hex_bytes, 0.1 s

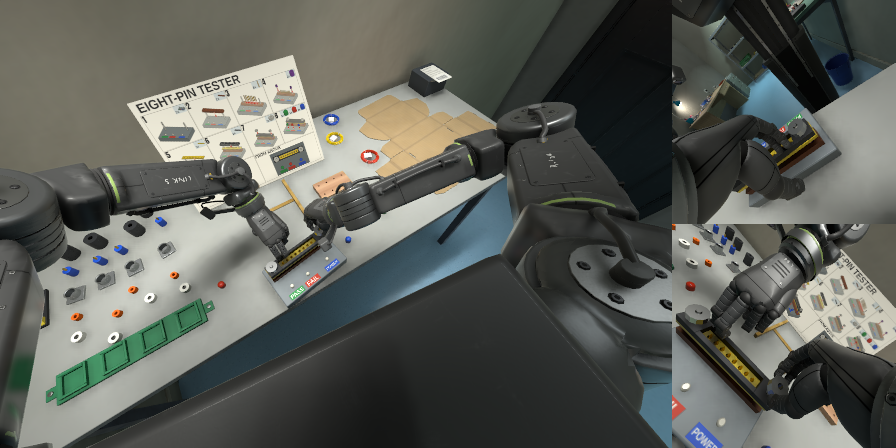R -42 528 300, 0 100 -1, -73 1 68, 20, tips 14 22 104, 21 54 105, 4 54 105, -9 36 47, -18 35 43. L -154 550 259, 1 100 0, -71 1 70, 42, tips 13 -12 105, 20 -66 105, 6 -67 105, -8 -34 55, -18 -33 50. Base. Camera 1435, 0 86 51, 100 0 0

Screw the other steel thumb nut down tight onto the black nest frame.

80180B818800800800F0E800800800800800800800800800800800800800800800800800800800800800723800800800800800800800800800800800800800800800800800800
